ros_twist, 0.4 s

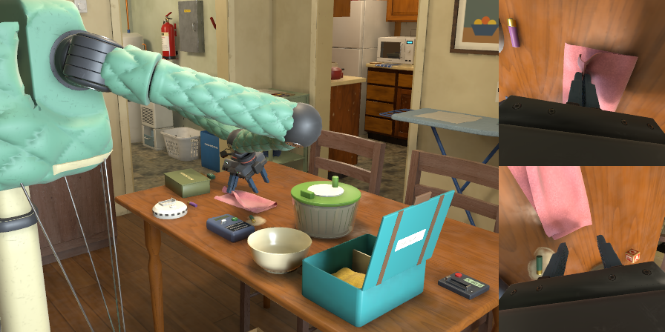R 744 -108 106, 47 0 -88, 88 -1 47, 50. L 745 80 35, -35 0 -94, 94 -1 -35, 3. Base. Camera -451 -1499 720, 61 74 -28, 77 -64 -1

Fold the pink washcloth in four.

right_twist: {linear: {x: 0.000, y: 0.000, z: 0.000}, angular: {x: 0.00, y: 0.00, z: 0.00}}
right_gripper: {position: 0.050}
left_twist: {linear: {x: 0.000, y: 0.002, z: 0.011}, angular: {x: 0.01, y: 0.46, z: 0.00}}
left_gripper: {position: 0.005}
cmd_vel: {linear: {x: 0.000, y: 0.000}, angular: {z: 0.000}}
